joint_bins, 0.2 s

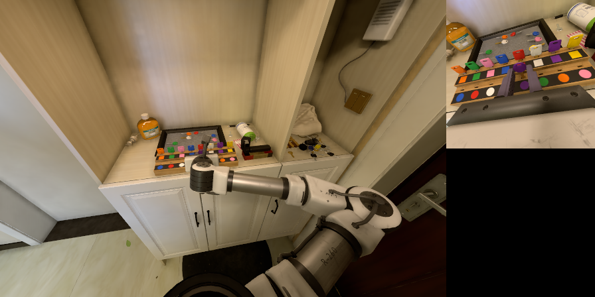R joints 77 93 -85 145 -149 73 82, 724 -30 68, 91 -4 -41, -5 -100 -1, 25. Torso joints 688. Base. Head -12 38. Camera 254 -18 458, 77 -17 -61, -21 -98 0

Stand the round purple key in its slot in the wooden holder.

128 126 124 129 123 128 129 0 128 128 128 128 128 128
